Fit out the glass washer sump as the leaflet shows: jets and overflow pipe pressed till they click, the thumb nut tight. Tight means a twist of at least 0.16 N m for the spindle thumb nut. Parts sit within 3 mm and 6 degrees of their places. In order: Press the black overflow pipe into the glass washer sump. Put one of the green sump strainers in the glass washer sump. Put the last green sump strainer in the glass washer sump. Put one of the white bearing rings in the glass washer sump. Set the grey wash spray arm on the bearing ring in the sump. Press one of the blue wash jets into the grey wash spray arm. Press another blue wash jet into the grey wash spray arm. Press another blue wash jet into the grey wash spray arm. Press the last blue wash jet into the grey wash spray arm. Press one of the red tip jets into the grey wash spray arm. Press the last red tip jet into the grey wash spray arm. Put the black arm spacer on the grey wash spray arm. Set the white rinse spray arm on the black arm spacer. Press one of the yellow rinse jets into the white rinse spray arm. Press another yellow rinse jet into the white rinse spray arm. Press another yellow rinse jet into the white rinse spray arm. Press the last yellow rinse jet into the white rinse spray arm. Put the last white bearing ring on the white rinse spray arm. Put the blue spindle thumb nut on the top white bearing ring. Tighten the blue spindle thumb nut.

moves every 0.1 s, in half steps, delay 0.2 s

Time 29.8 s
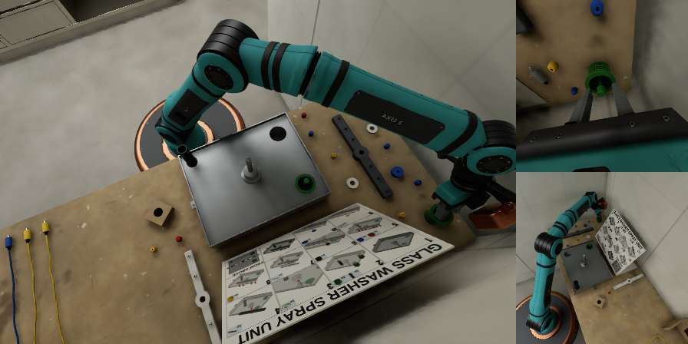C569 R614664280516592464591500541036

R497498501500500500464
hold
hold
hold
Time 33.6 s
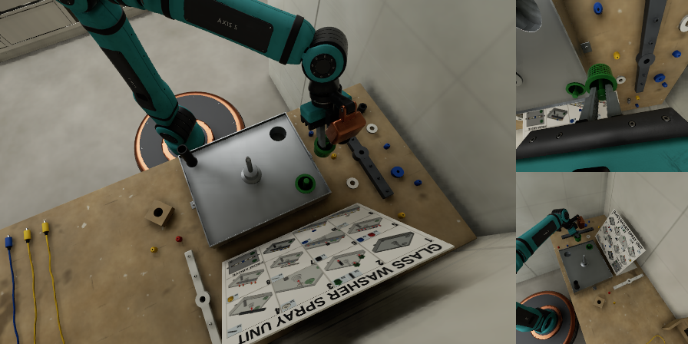C569 R535647326516592464591500541014

R391498563
R407502555
R432508540
R455514526
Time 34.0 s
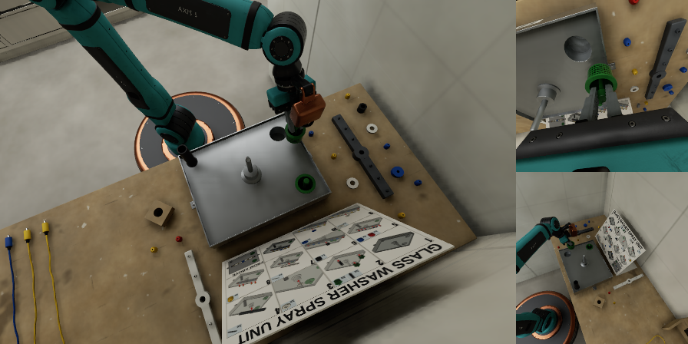C569 R515647338516592464591500541014

R476510514
hold
R496500505
hold
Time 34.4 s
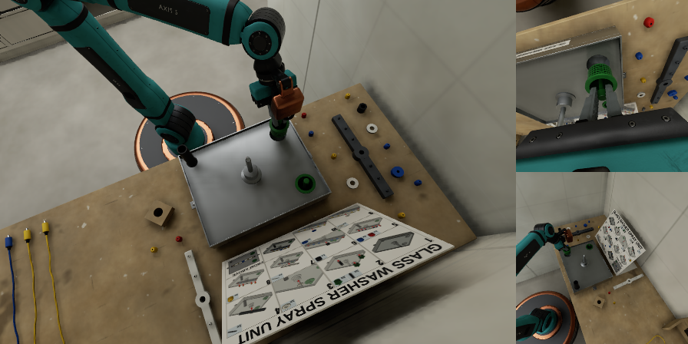C569 R506649343516592464591500541014

hold
hold
R499514502
R499530502
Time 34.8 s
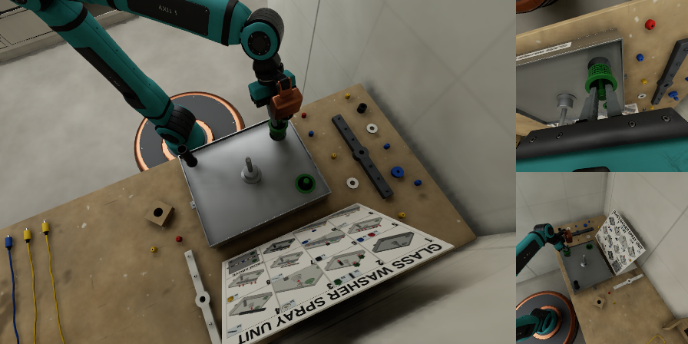C569 R506649343516592464591500541014

R499550502
R499560502
R499560502
R499550502
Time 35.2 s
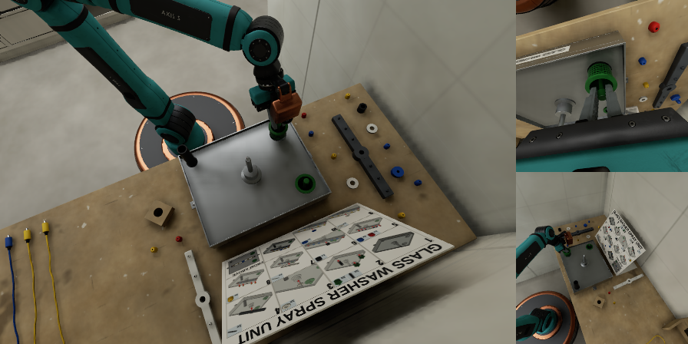C569 R506655343516592464591500541014

R497530501
R497514501
hold
hold
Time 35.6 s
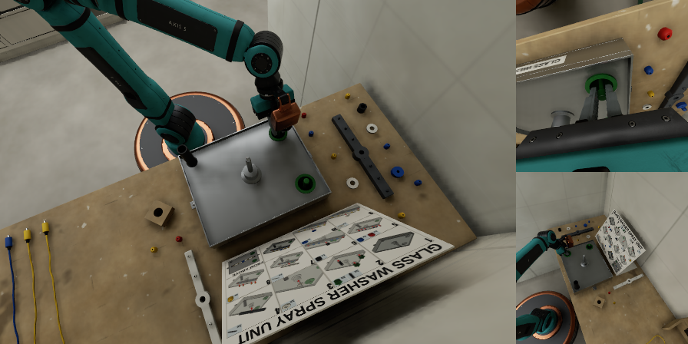C569 R506663343516592464591500541014

R499500502500500500514
R499500502500500500513
hold
hold
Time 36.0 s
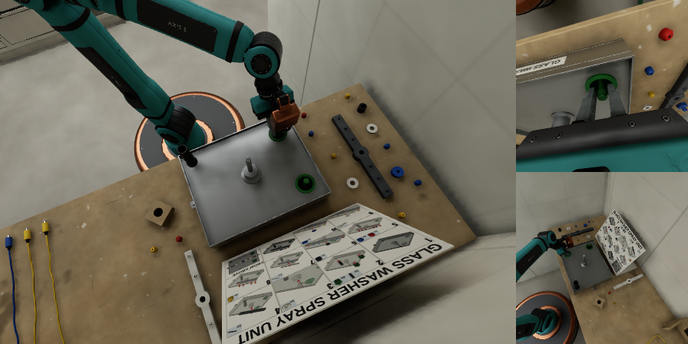C569 R506663343516592464591500541029

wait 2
R498482499
R500466500
R503442497
R510428493500496500500
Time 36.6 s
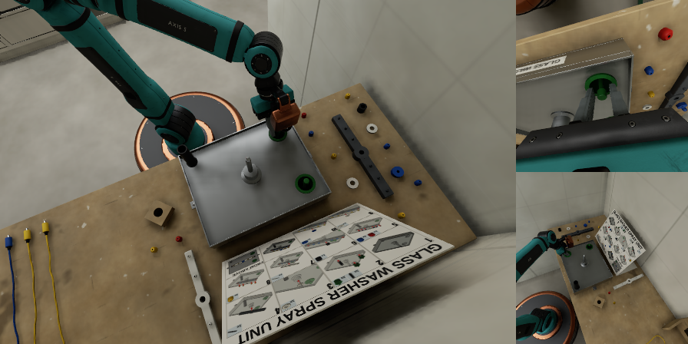C569 R506662343516592464591500541027

R527426484502490501500
R543436473504482502527
R566460458505474503500
R581484447505466503500
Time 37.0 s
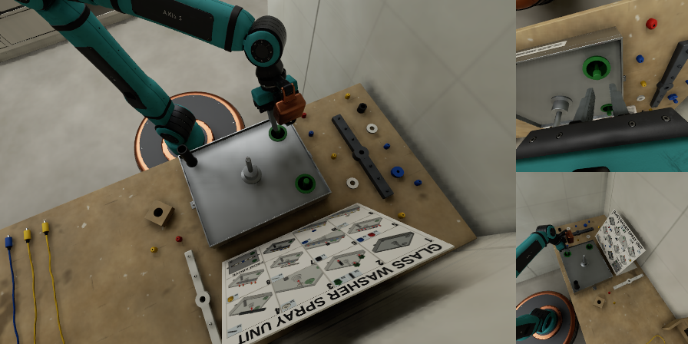C569 R509651341517592466590500544029

R594508438504462505500
R601520433504460505500
R603528431505458503500
R602534431505458504500
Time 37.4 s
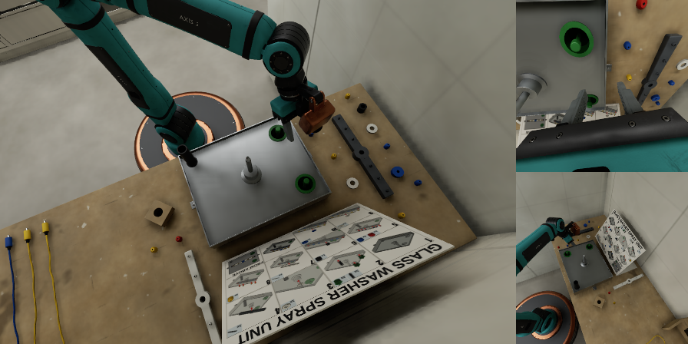C569 R523649332521594472580500560054

R599540430504458504500
R597544434504458504500
R594550435504460505500
R592556439504462505500
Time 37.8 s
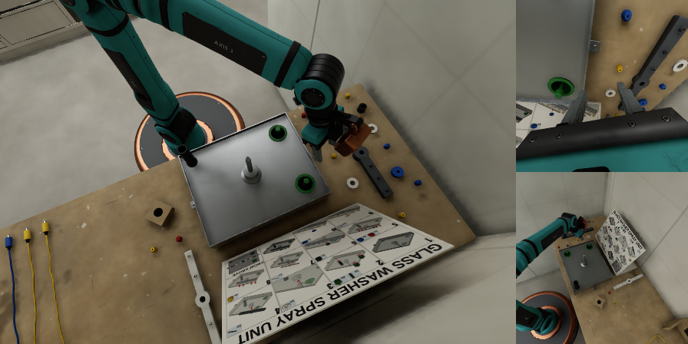C569 R540655321523595481563500578054

R581556444503466505500
R568552453502472503500
R550540465501478502500
R535528475501486502500
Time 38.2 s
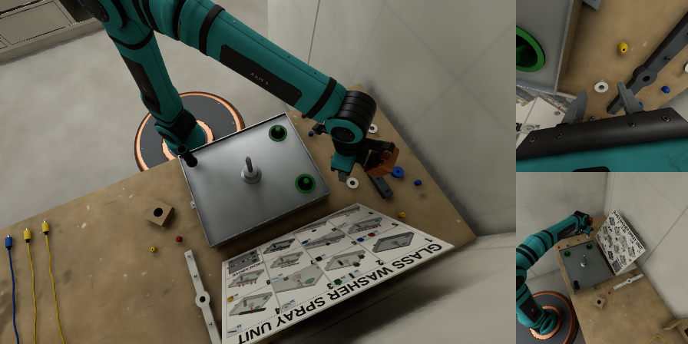C569 R555665310523597488544500590054

R518514486500492500500
R509504494
hold
hold
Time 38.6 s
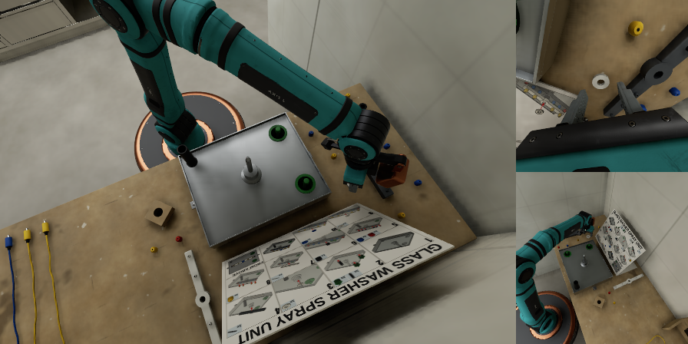C569 R561670306523597491537500593054

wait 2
R498510501
R498522501
R497530499
R497530499
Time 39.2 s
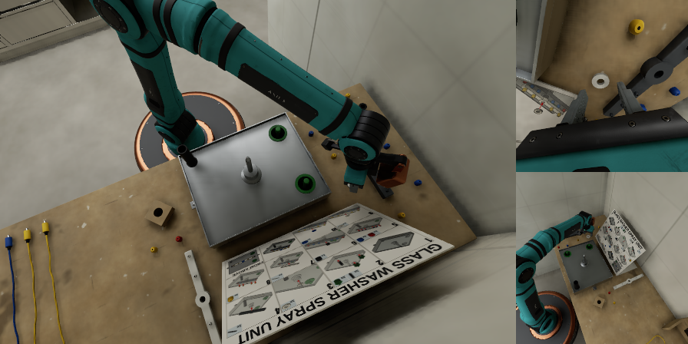C569 R562670306523597491536500593054

R498520501
hold
hold
R498496501500500500460
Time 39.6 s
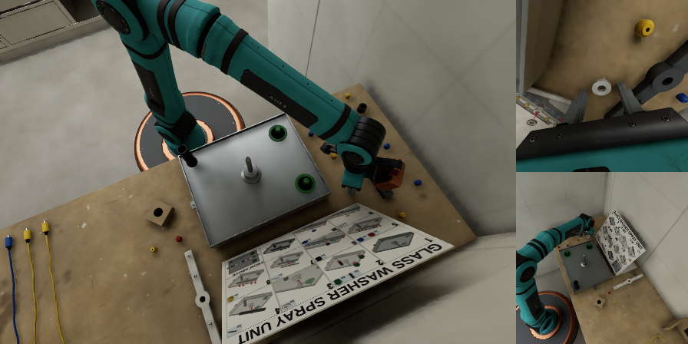C569 R562676306523597491536500593054

R498496501500500500460
R498496501500500500460
R496498501500500500468
R496496501
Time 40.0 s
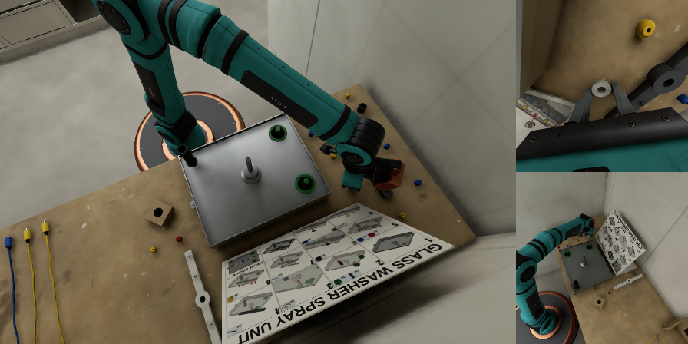C569 R562676306523597491536500593032

R498490501
R498482501
R498472501
R498464501
R498462501
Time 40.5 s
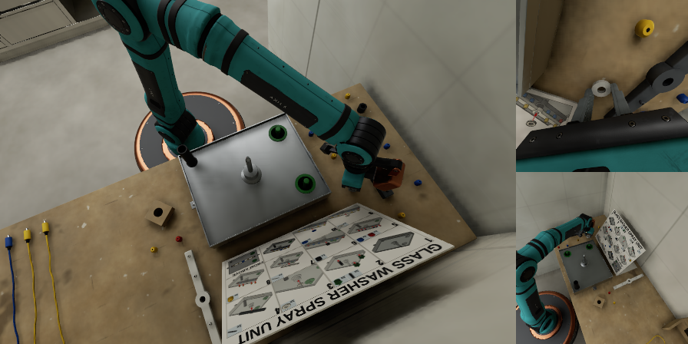C569 R562675306523597491536500593032

R498466501
hold
R498488501
hold
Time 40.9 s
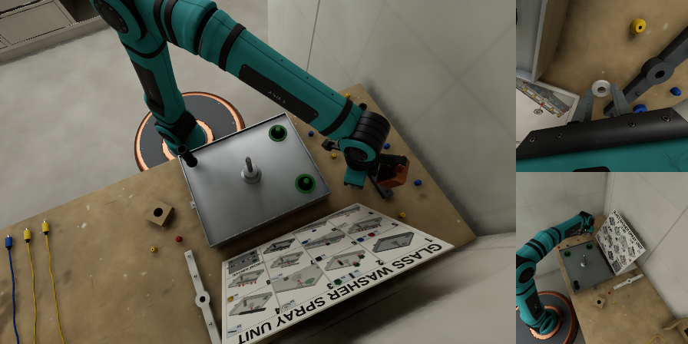C569 R562670306523597491536500593032

hold
R486486503
R474476504
R452458504
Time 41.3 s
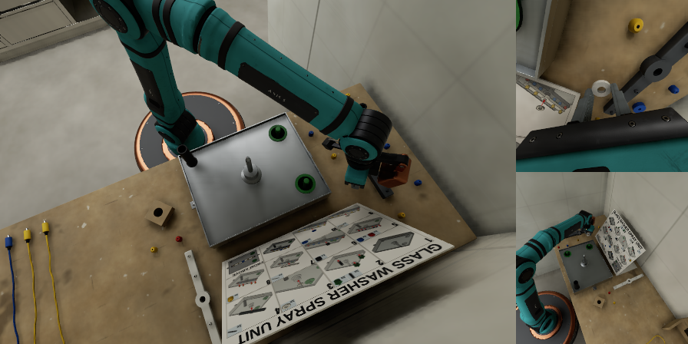C569 R562669306523597491536500593032

R435446504
R414434506
R400426507
R389426507
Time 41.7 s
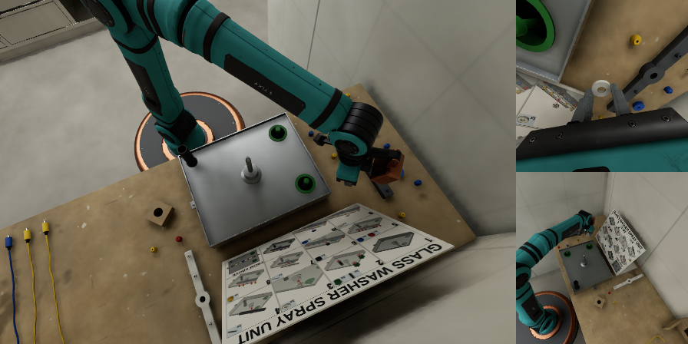C569 R554662306523597491536500593032

R385428508
R383432507
R381436508
R378436507
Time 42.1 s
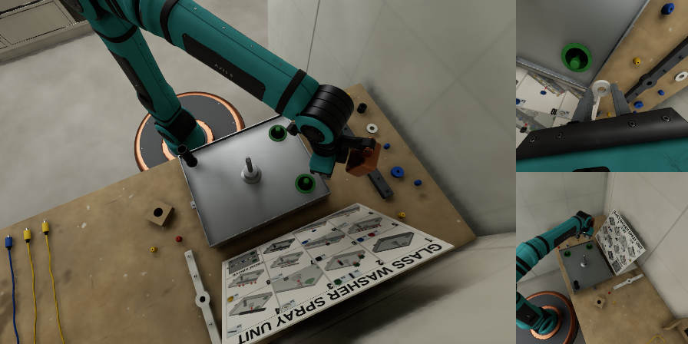C569 R536650307524597491536500593032

R377438509
R376438507
R377440509
R381442508
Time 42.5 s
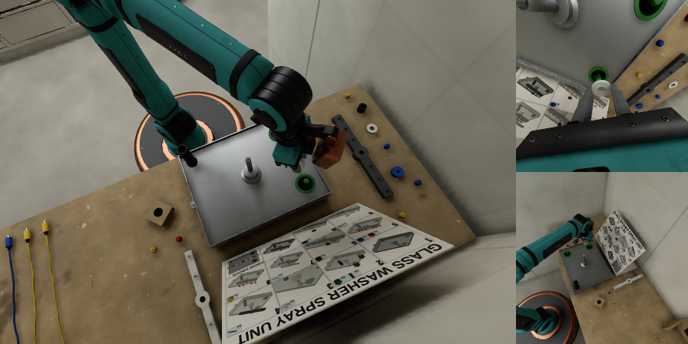C569 R516640308524597491536500593032

R385446508
R398460508
R416478505
R443500503
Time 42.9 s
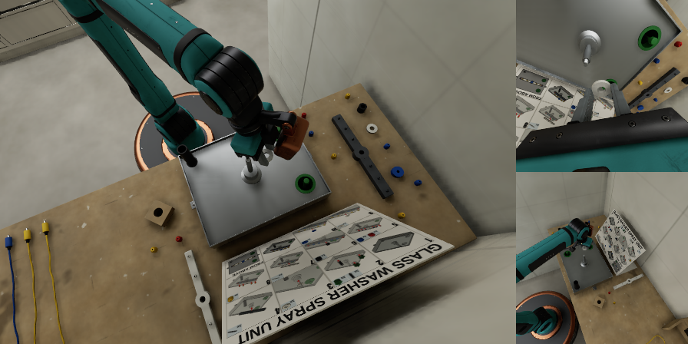C569 R496631309524597491536500593032

R467514502
R484514502
hold
hold
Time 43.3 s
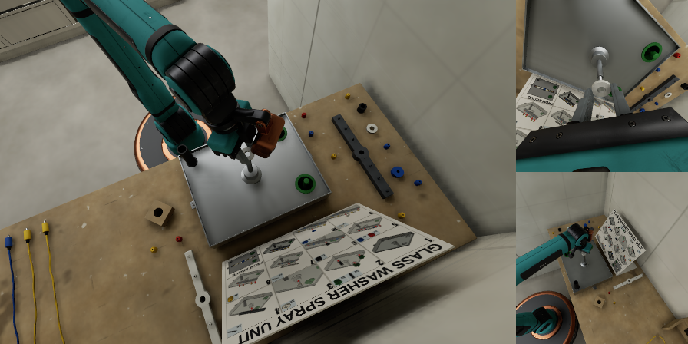C569 R487631310523597491536500593032

hold
hold
R501512502
R501528502
R501546502
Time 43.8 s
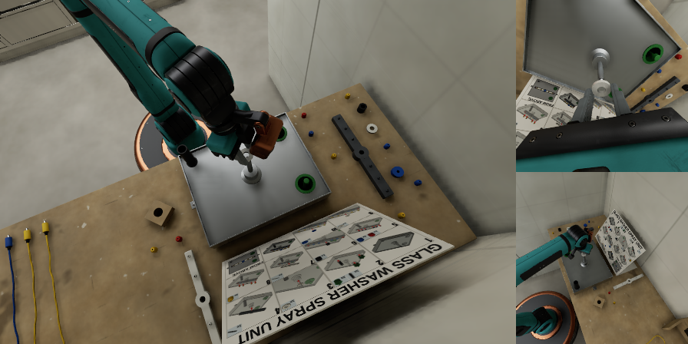C569 R486632310523597491536500593032

R501556502
R499564503
R498566501
R498568501
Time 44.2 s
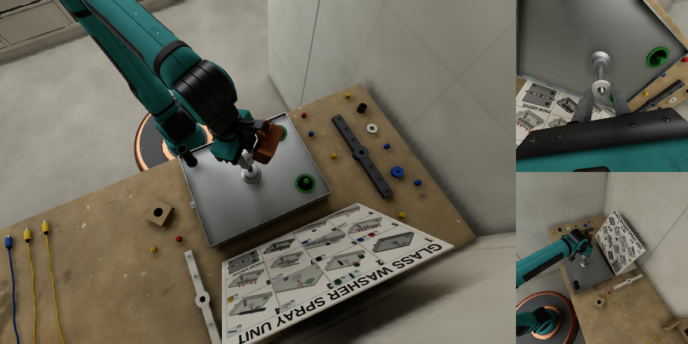C569 R487640310523597491536500593032

R498566501
R498556501
R499544503
R499526503
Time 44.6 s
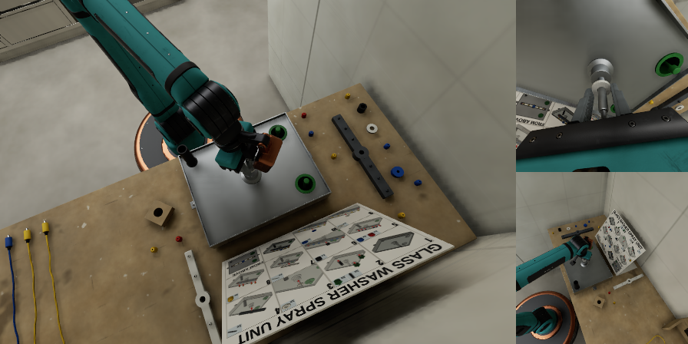C569 R487651310523597491536500593032

hold
hold
hold
R498498501500500500515
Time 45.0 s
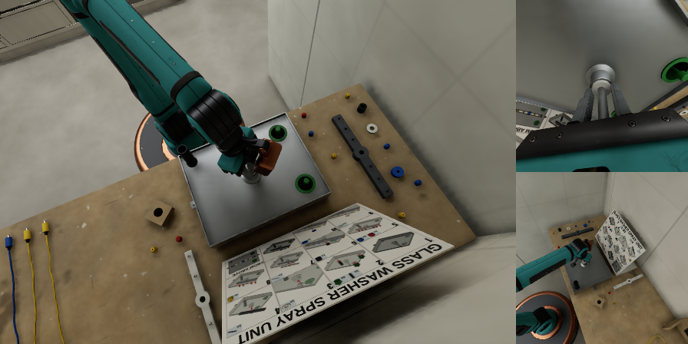C569 R487656310523597491536500593032

R498498501500500500513
hold
hold
hold
hold
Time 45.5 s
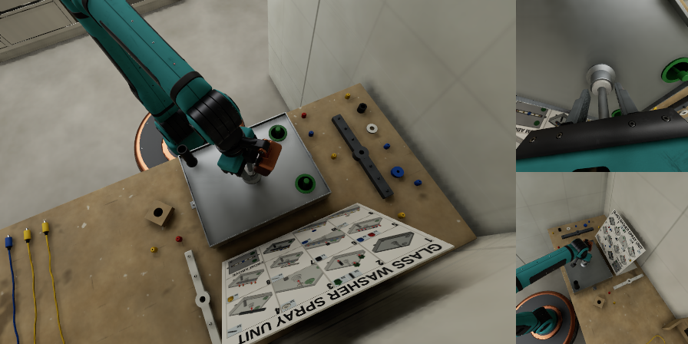C569 R487656310523597491536500593045

R499482503
R499464503
R499436503
R501414502
R505396502
R512388504500502500500
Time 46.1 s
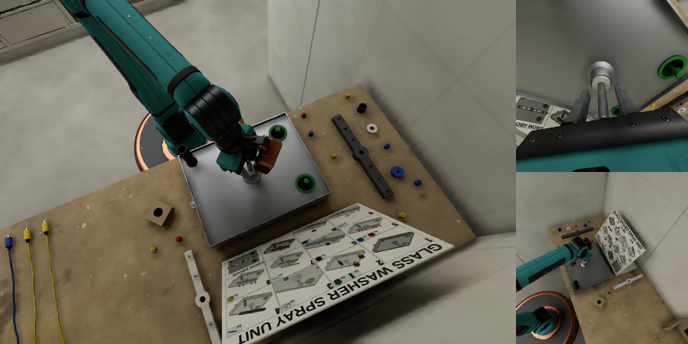C569 R487651310523597491536500593045

R529400508501508502500
R548424513501514504513
R575460519503520507500
R595492522505526507500
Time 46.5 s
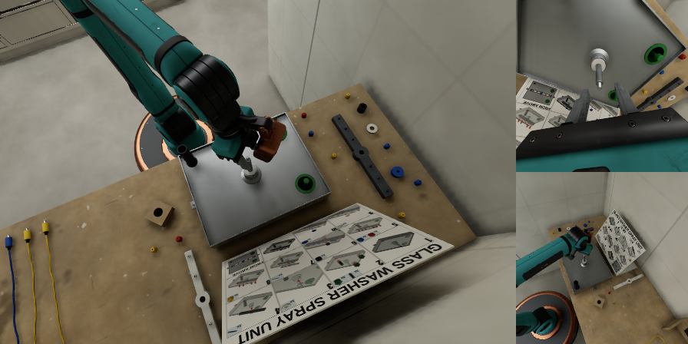C569 R489634310523597490538500593045

R610518528506530508500
R619534529506532508500
R622540531505534509500
R623544532505534508500
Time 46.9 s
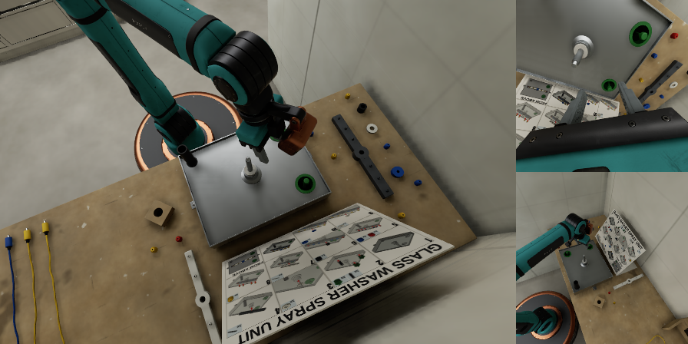C569 R503630313517598490550500586058

R622544533507534507500
R622544533508534507500
R621544531508534506500
R621544532508532506500
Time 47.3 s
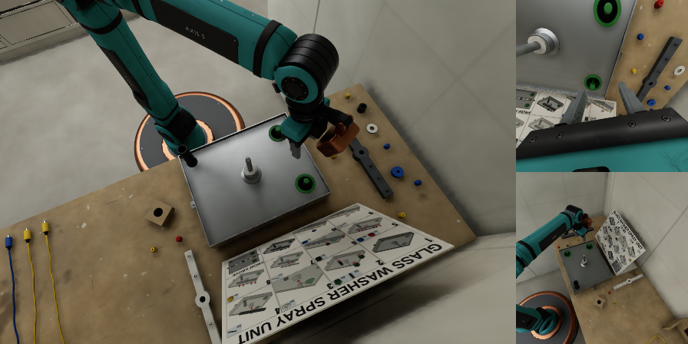C569 R524638318510599491566501575058

R623544532509532505500
R622544532509532505500
R619550532509532504500
R611558530509532504500
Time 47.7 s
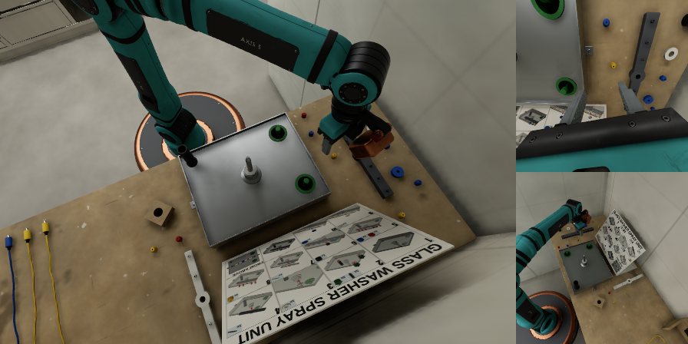C569 R545645323504600494580500560058

R590566525508526503500
R567572519506518501500
R539562511503510499500
R517550506
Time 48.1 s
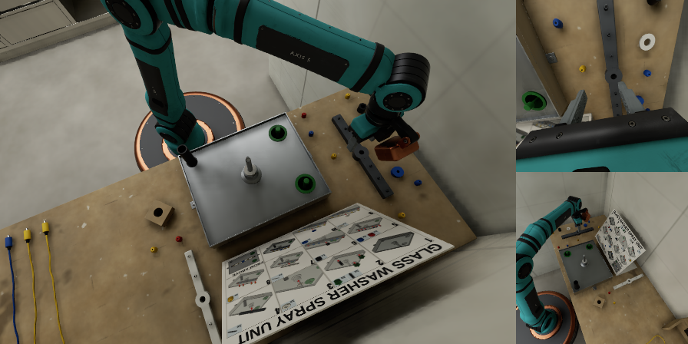C569 R564655328500600499589500545058

R505528503
R499512502500502500500
hold
hold
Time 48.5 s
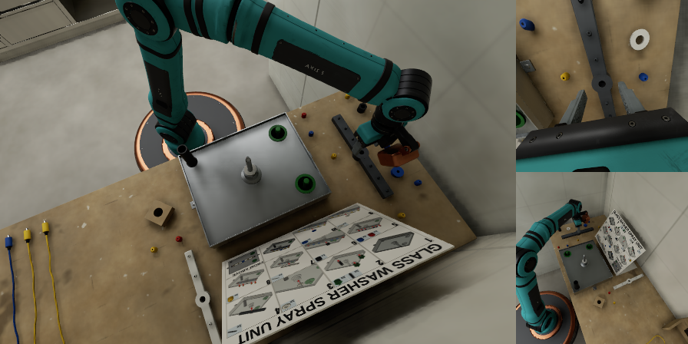C569 R569665329500600500591500541058

hold
R497508501
R497520501
R498536499
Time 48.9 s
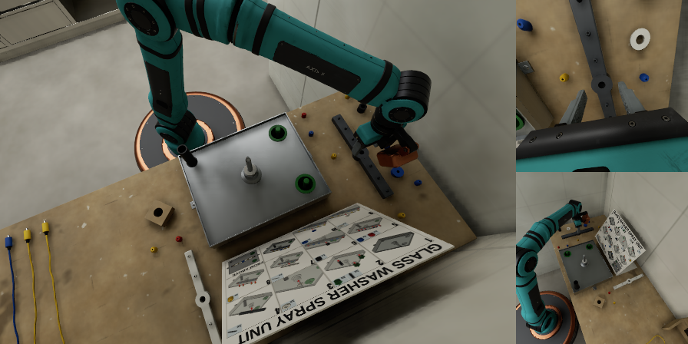C569 R569665329500600500591500540058

R498544499
R498542499
R497532501
R497518501
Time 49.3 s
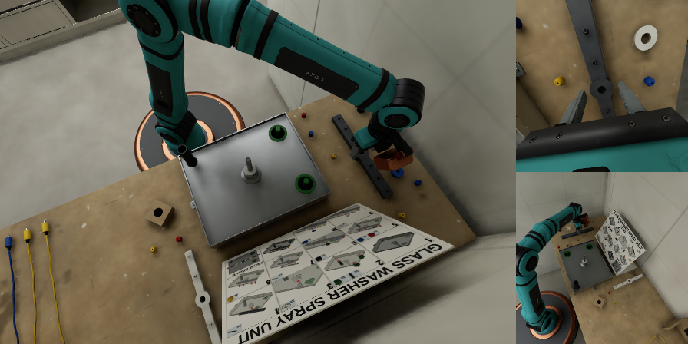C569 R569672329500600500591500540058

R497508501
hold
R497498501500500500460
R497496501500500500460
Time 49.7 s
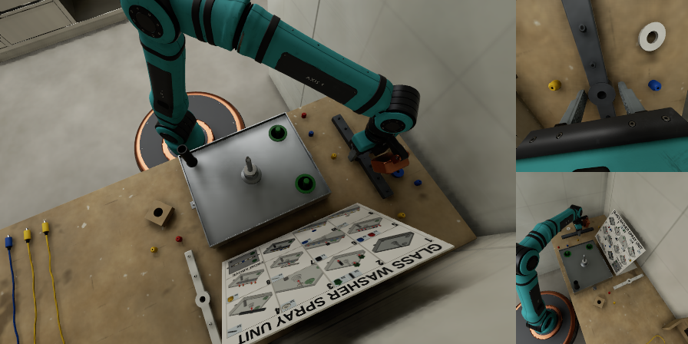C569 R569676329500600500591500540058

R499496502500500500460
R499496502500500500460
R499496502500500500490
R497490501500500500490
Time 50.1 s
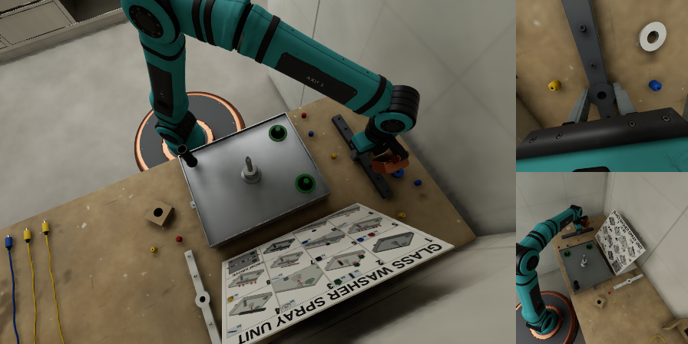C569 R569676329500600500591500540042

R497480501501500498490
R497470501
R497462501
R497462501
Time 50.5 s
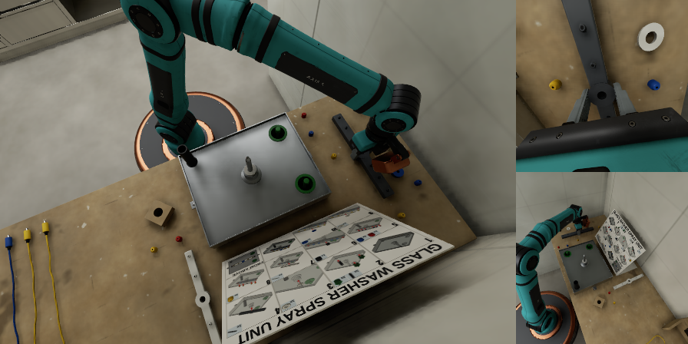C569 R569674329500600500591500540041

R497466501
R497476501
hold
hold
